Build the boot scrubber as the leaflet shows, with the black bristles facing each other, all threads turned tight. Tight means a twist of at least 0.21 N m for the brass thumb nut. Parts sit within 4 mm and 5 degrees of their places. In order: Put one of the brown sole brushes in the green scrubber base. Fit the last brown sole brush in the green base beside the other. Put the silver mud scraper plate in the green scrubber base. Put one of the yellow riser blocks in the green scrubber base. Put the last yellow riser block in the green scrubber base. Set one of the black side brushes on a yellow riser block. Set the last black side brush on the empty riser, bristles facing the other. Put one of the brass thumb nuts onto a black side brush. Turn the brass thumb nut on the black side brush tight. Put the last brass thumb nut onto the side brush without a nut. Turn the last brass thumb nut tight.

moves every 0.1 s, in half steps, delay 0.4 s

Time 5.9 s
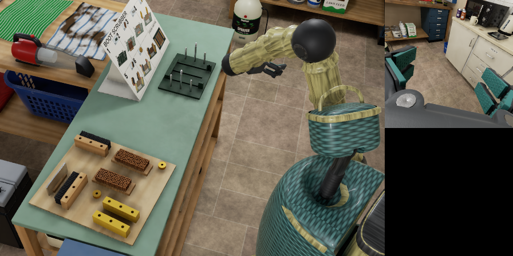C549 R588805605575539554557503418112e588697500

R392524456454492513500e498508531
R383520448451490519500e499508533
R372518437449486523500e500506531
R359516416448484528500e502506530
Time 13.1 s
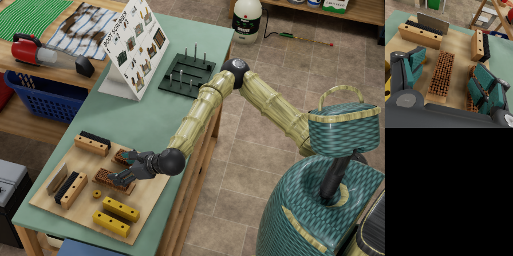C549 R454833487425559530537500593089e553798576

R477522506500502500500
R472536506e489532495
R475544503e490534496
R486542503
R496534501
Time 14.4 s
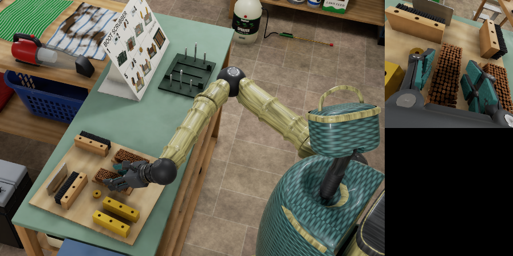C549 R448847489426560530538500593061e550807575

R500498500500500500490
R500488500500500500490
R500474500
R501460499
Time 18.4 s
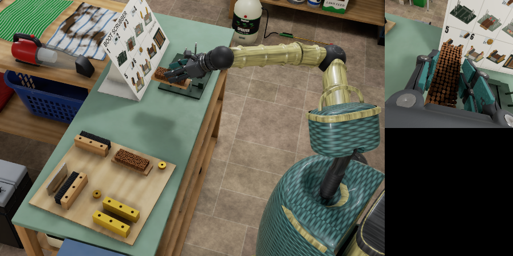C549 R498815599424559527533500594045e656804610

R544498598e545510491
R545498597500498500500e539512491
R542504591e532514492
R538514579
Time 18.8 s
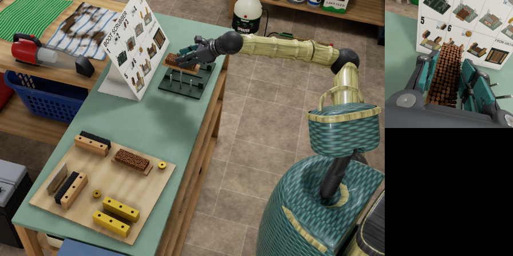C549 R506815619424559526533500594045e666806609

R528536552
R519560524
R513568504
R510566498
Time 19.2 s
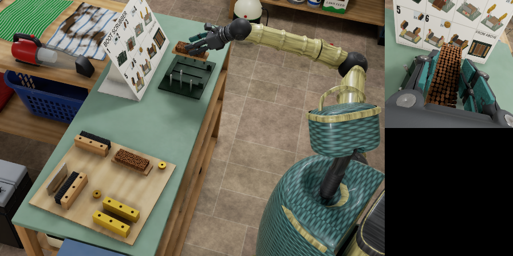C549 R516816639424559525531501595045e674808607

R507552496
R504534496
R501518496
hold
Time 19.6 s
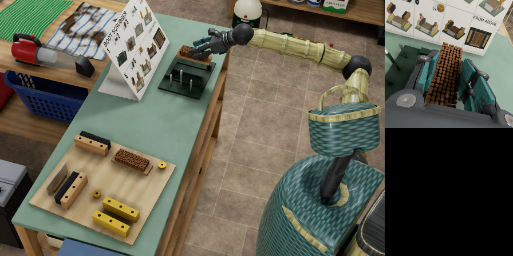C549 R520829644424559526532500595045e679811606

hold
hold
hold
hold
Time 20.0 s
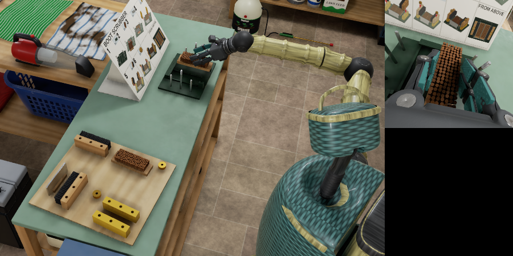C549 R521835644424559526532500595045e682813605

R500496497
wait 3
R501506496
R501514493
R500524494
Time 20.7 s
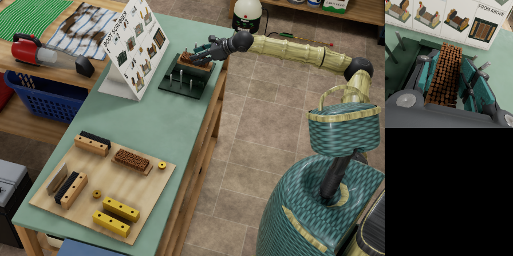C549 R521835644424559526532500595045e682813605

R500532497
R500530500
R500524500
R501520499
R499516499
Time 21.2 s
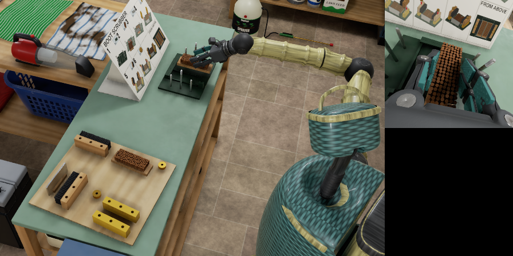C549 R521838643424559526532500595045e682814605

R493510502e493508504
R485504504e486508506
R479500505e479504507
R476498505e476500507
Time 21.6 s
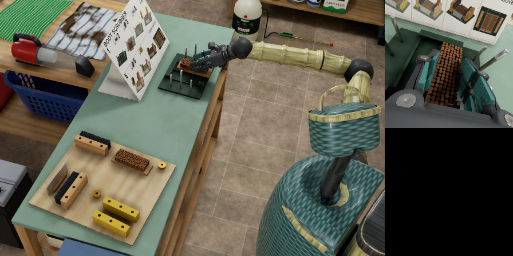C549 R521844643424559526532500595045e682815605

R480498503e480500506
R489500503e486500503
R494498500e494500500
R497498500e497504500
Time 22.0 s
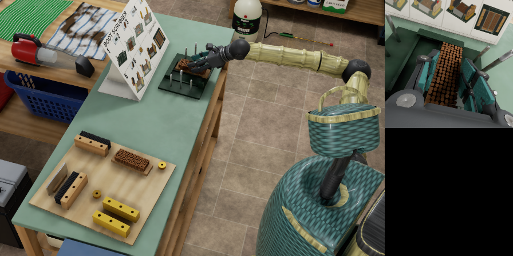C549 R518846644424559525532500595045e680816606

R497500500500500500500e496502501
hold
hold
R497500500500500500513
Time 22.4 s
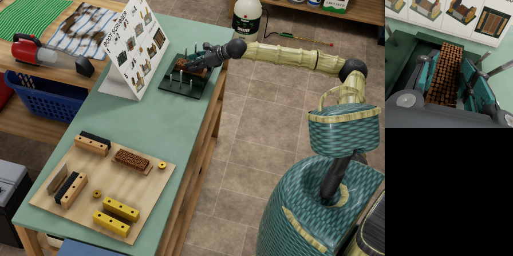C549 R516846645424559525532500595045e677816606

hold
R497500497
hold
R500496497
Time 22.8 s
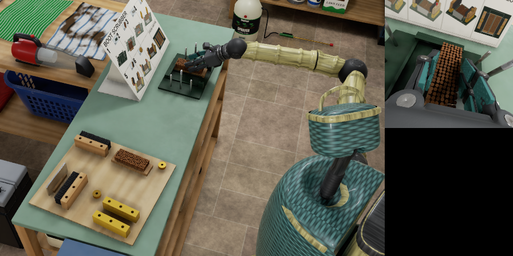C549 R516846645424560525532500595045e677816606

R500482500
R500462500
R500436497
R500416497
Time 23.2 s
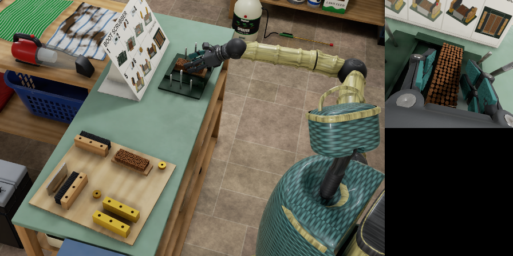C549 R515846645424560525532500595058e676816607

R500406497
R497408494500500500531
R494424477e486484503
R488446455
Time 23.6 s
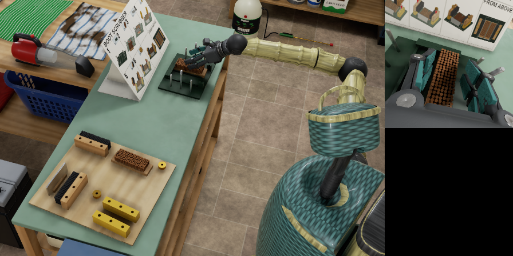C549 R515836645424559525532501595058e676812607

R479472430500502500500
R472488409
R469498397501502499500
R470502396e470498508
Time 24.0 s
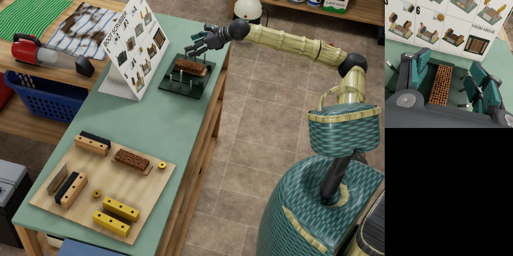C549 R515818642424560525532501595090e674808607

R470502396500502500500
R470502396
R470500393500502500500
R470500393500502500500
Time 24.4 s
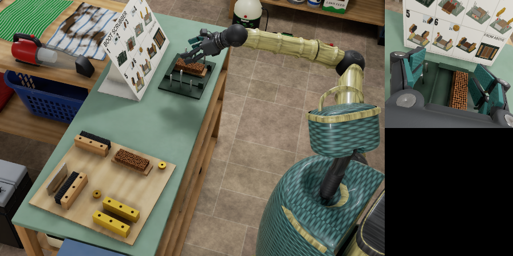C549 R510816625424560526533500594089e671806608

R469504394499502499500e439492508
R470506396499502499500e432494507
R470508396500502500500e427490504
R469508394500502500500e424488504
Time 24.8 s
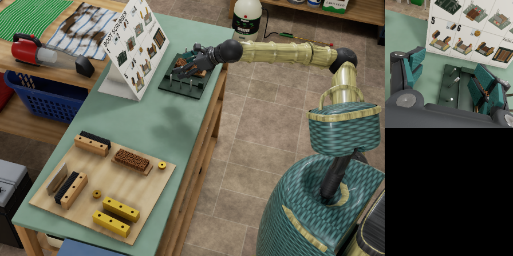C549 R504816603425559528535500594089e662805609

R470512396e417490500
R470516396500502500500e411490497
R470518396500502500500e404492493
R469518397500502500500
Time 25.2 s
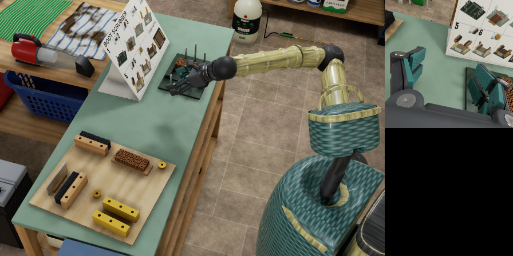C549 R496818577425560530537500593089e644802611

R470520396500502500500
R472520397500502500500
R472520397499502499500e389496473
R472520397
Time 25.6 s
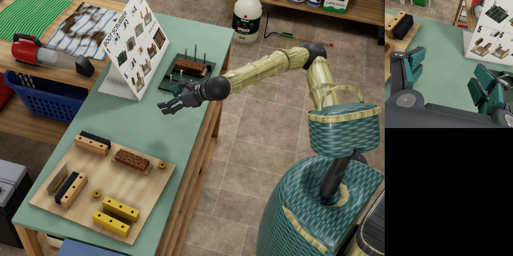C549 R490821555426560531538500592089e624800610

R469520397500502500500
R470520399
R473518407500502500500e396498452
R478516420e412504456
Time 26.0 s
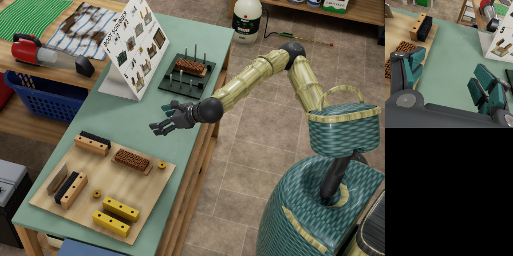C549 R485825535427560532540500592089e607799606

R485512441500502500500
R491506463
R495502482
hold
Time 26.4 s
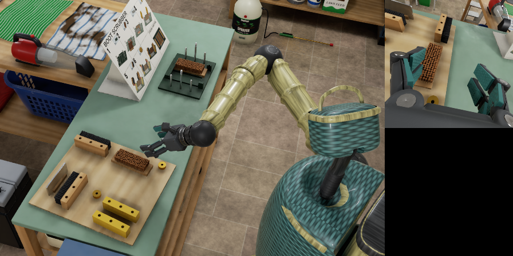C549 R478829514427560533542500591089e583798597

hold
hold
hold
hold
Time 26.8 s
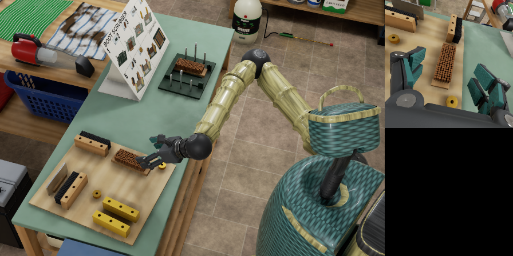C549 R476831505427560534543500591089e573798591

R500502500
hold
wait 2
R490512504500500500472
R480526509
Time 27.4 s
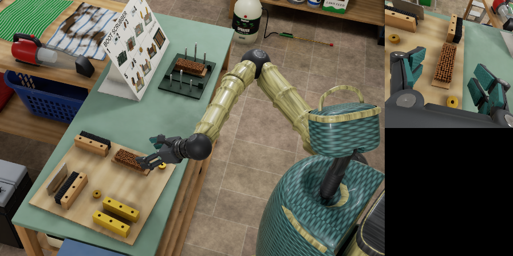C549 R476831505427560534542500591089e573798592

R478542509
R482552507500498500500
R490548504
R497536500
R501528499
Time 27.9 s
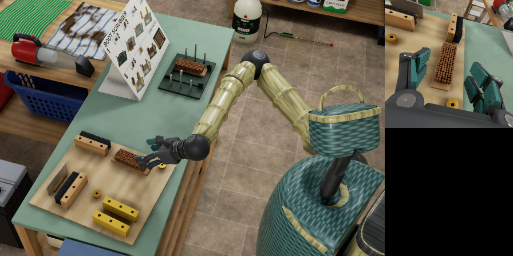C549 R473835506428560534543500591061e573801592

R500520500
R500510500
hold
hold
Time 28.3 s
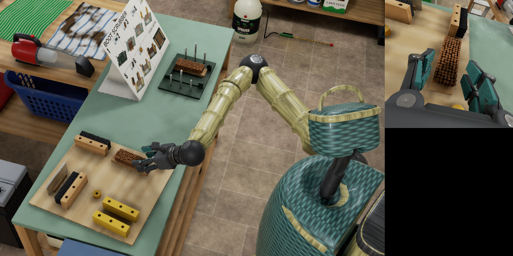C549 R471844507427560533542500591061e572805592

R500500500500500500460
R500500500500500500460
R500500500500500500460
R500500500501500499460
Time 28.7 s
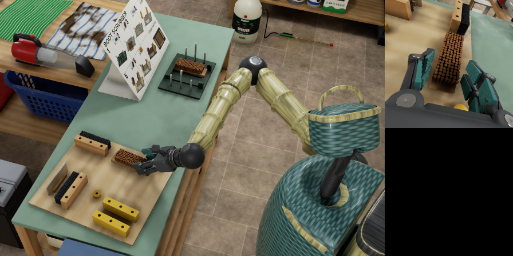C549 R471847507427560533542500591061e572807592

R500500500501500499490
R500500500499500499490
R500494500499500499490
R501482499
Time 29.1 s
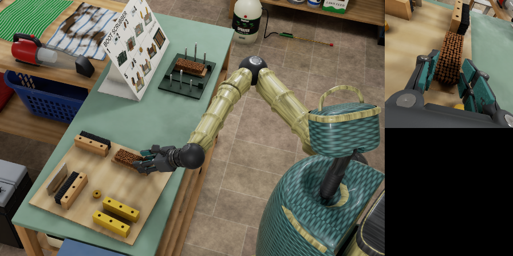C549 R471847507427560533542500591045e572806592

R500468497e501488501
R499454499
R500446500
R500442500
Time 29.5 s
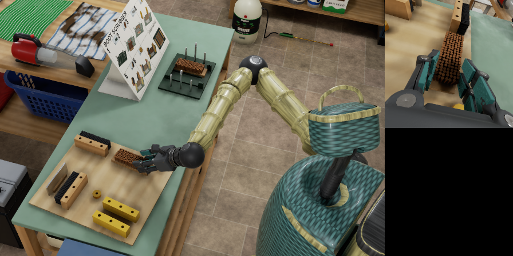C549 R471846507428561533542500591045e572806592

R500450500
R500464500
R499478499
R500492497501500501500
